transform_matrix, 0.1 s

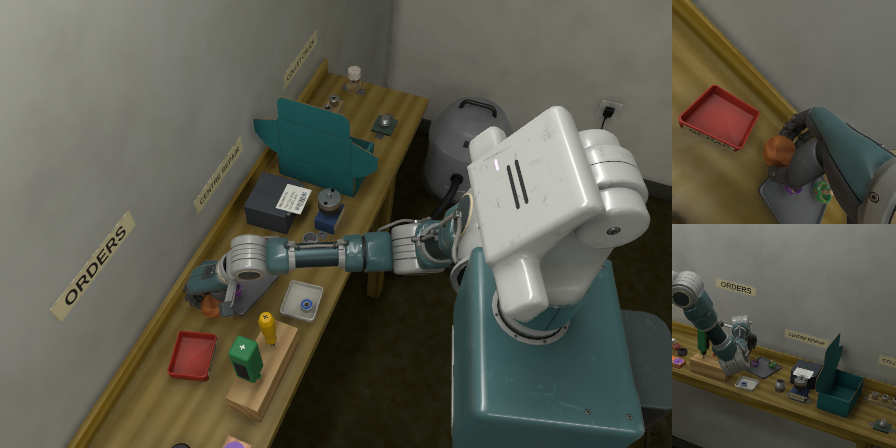R 565 -257 68, -1 -1 -100, 100 -6 -1, 48, tips 15 16 124, 21 78 125, 4 80 126, -12 72 122, -28 73 109. Base. Camera 221 311 1185, 8 -59 -81, -99 -12 0
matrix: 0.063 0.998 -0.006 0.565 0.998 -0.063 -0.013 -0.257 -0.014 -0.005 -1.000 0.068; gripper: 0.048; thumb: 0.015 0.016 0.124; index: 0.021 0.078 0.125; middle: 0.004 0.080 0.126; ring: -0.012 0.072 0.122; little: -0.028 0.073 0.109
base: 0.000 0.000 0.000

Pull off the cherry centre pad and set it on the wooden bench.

matrix: 0.019 1.000 -0.007 0.572 1.000 -0.019 -0.013 -0.247 -0.013 -0.006 -1.000 0.033; gripper: 0.033; thumb: 0.016 0.040 0.119; index: 0.020 0.067 0.123; middle: 0.005 0.070 0.124
